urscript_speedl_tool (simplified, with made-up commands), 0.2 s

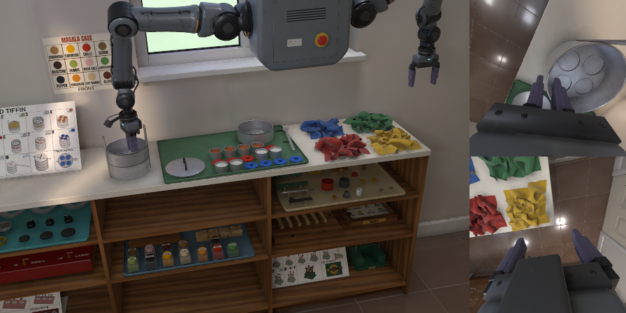R 776 697 2006, 0 100 0, 98 0 22, 94. L -447 838 1760, -1 100 0, -50 -1 87, 20. Base. Camera 1822, -2 45 89, 100 4 0

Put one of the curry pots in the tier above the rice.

right: speedl(in_tool([0.000, 0.000, 0.000, 0.00, 0.00, 0.00]), a=5)
right: rq_move(0)
left: speedl(in_tool([-0.085, -0.002, -0.061, -0.01, 0.01, 0.17]), a=5)
left: rq_move(92)
set_base([0.000, 0.000, 0.00])
